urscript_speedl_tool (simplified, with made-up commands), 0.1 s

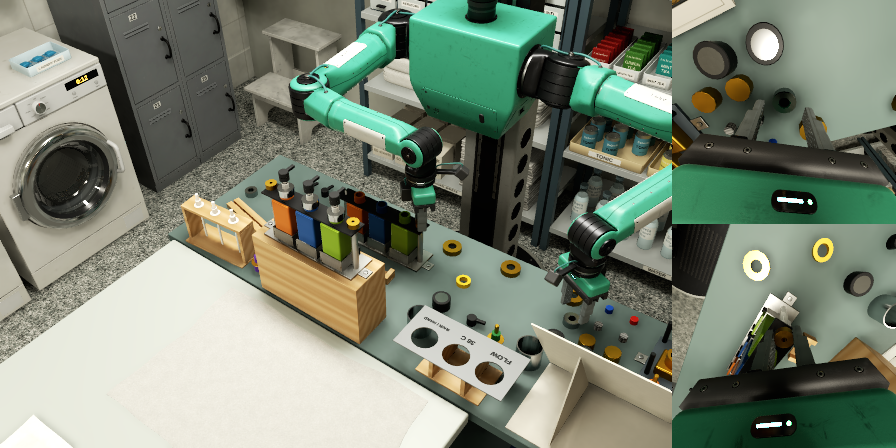R 127 1031 1197, 1 100 -1, 7 -1 -100, 23. L 438 1114 983, 0 100 0, -35 0 94, 52. Base. Camera 1162, -5 65 76, 100 7 0

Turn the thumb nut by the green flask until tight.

right: speedl(in_tool([0.000, 0.000, 0.000, -0.02, 0.01, 1.93]), a=5)
right: rq_move(215)
left: speedl(in_tool([0.000, 0.000, 0.000, 0.00, 0.00, 0.00]), a=5)
left: rq_move(134)
set_base([0.000, 0.000, 0.00])
